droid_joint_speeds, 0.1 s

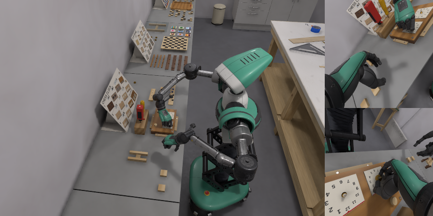R joints 92 24 -99 79 125 -72 -84, 446 1 904, 1 -1 -100, -65 76 -2, 7, tips 18 31 106, 18 62 107, 7 43 66, -10 40 59, -21 40 53. L joints 53 99 -50 137 81 -49 20, 391 267 994, 0 0 -100, -91 42 0, 44, tips 15 -17 124, 24 -77 125, 7 -77 125, -10 -40 66, -21 -39 59. Torso joints 270. Base. Camera 334 1166 2155, 9 -73 -68, -99 -13 1

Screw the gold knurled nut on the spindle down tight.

[0.38, 0.48, -0.46, 0.84, -0.42, 1.26, 1.75, 1.00, 0.000, 0.000, 0.000, 0.000, 0.000, 0.000, 0.000, 0.000, 0.000, 0.000, 0.000, 0.000, 0.000, 0.000, 0.000, 0.02, 0.02, 0.01, 0.00, 0.04, 0.00, -0.02, 0.54, 0.000, 0.000, 0.000, 0.000, 0.000, 0.000, 0.000, 0.000, 0.000, 0.000, 0.000, 0.000, 0.000, 0.000, 0.000, -0.008, 0.000, 0.000, 0.00]
